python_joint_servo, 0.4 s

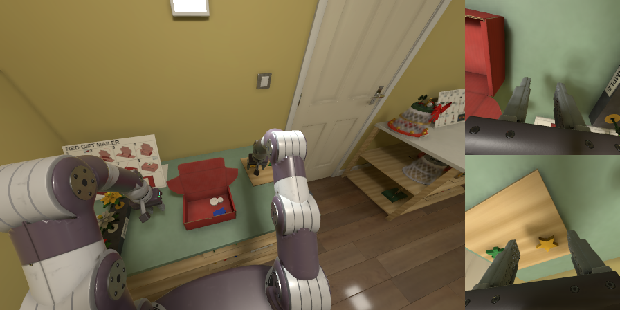R joints 10 47 -4 92 -4 24 7, 597 -293 93, 35 -9 -93, 25 97 0, 71. L joints 5 21 3 120 7 28 -11, 433 210 126, 15 -4 -99, -1 100 -5, 36. Torso joints 582. Base. Camera 25 -20 726, 73 -18 -66, -23 -97 0
right.servo_j([0.181, 0.813, -0.073, 1.614, -0.070, 0.414, 0.128])
right.gripper.move(0.071)
left.servo_j([0.092, 0.362, 0.049, 2.101, 0.124, 0.483, -0.185])
left.gripper.move(0.036)
torso.move(0.582)
base.move(0.000, 0.000, 0.000)

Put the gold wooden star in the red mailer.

right.servo_j([0.178, 1.082, -0.147, 1.206, -0.120, 0.577, 0.245])
left.servo_j([0.092, 0.360, 0.049, 2.102, 0.124, 0.483, -0.185])
